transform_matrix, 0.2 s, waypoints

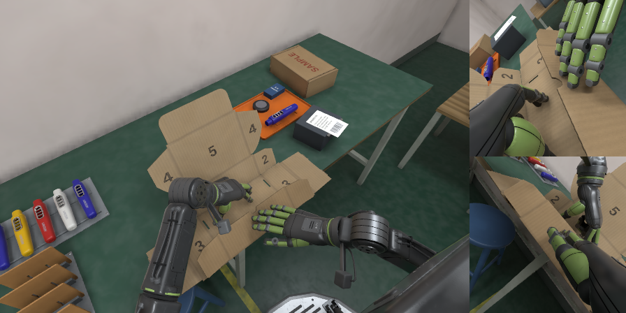R 292 0 763, 16 10 -98, 81 55 19, 29, tips 55 104 74, 27 143 97, 5 153 102, -17 145 98, -40 123 85. L 452 74 765, 5 -2 -100, -15 99 -2, 96, tips 15 13 122, 24 -106 124, 6 -107 125, -10 -40 66, -22 -39 59. Base. Camera 117 237 1445, 57 -30 -77, -50 -87 -3
right matrix: -0.560 0.813 0.159 0.292 0.828 0.551 0.099 0.000 -0.007 0.187 -0.982 0.763; gripper: 0.029; thumb: 0.055 0.104 0.074; index: 0.027 0.143 0.097; middle: 0.005 0.153 0.102; ring: -0.017 0.145 0.098; little: -0.040 0.123 0.085
left matrix: -0.987 -0.155 0.052 0.452 -0.156 0.988 -0.017 0.074 -0.049 -0.025 -0.999 0.765; gripper: 0.096; thumb: 0.015 0.013 0.122; index: 0.024 -0.106 0.124; middle: 0.006 -0.107 0.125; ring: -0.010 -0.040 0.066; little: -0.022 -0.039 0.059
base: 0.000 0.000 0.000

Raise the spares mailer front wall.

right matrix: -0.532 0.846 0.042 0.309 0.847 0.532 0.013 0.002 -0.012 0.042 -0.999 0.752; index: 0.026 0.143 0.097; ring: -0.018 0.145 0.098
left matrix: -0.986 -0.161 0.044 0.452 -0.161 0.987 0.008 0.076 -0.045 0.000 -0.999 0.757; thumb: 0.014 0.012 0.123; middle: 0.003 -0.106 0.127; little: -0.021 -0.039 0.059
